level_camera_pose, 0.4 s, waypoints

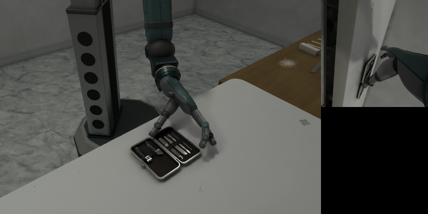R 33 429 445, -38 51 -77, 89 -1 -45, 96, tips 15 6 127, 27 143 97, 2 126 117. Camera 451, 2 61 79, 100 -3 0
R508607361462551423589499455096t500500500i500500500m500500500

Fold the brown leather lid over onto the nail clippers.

R509604361463559429587495451096t499463485i494477519m502493501
